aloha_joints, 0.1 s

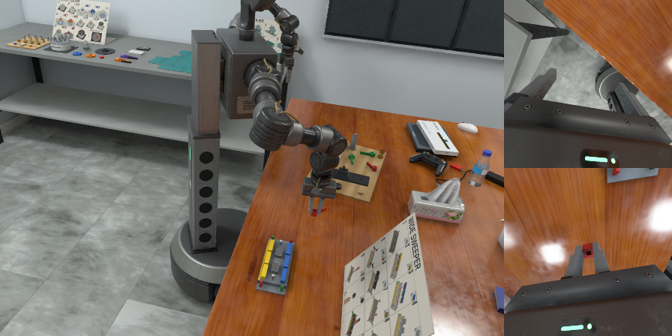R joints 82 108 -102 126 -72 -9 36, 197 -572 86, 0 0 -100, -94 33 0, 19. L joints -34 127 10 120 -50 12 139, 401 476 193, 0 0 -100, 0 -100 0, 110. Torso joints 704. Base. Camera -354 -1650 975, 23 82 -53, 97 -23 7
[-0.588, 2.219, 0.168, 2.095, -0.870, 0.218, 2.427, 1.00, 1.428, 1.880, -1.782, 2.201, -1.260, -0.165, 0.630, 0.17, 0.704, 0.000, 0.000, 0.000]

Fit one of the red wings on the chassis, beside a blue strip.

[-0.581, 2.220, 0.167, 2.097, -0.874, 0.222, 2.428, 1.00, 1.323, 2.002, -1.766, 2.137, -1.156, -0.129, 0.479, 0.00, 0.702, 0.000, 0.000, 0.000]
